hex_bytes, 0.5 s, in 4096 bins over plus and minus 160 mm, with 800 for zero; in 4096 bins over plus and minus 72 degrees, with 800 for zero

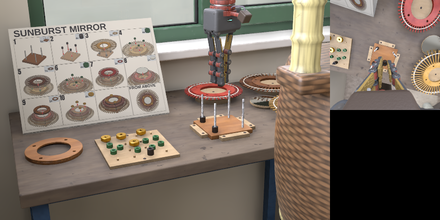R 139 332 1193, -1 100 0, 79 1 61, 13. Camera 474, -1 33 94, 100 3 0

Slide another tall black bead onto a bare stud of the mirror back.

85E9968EF800800800EEA
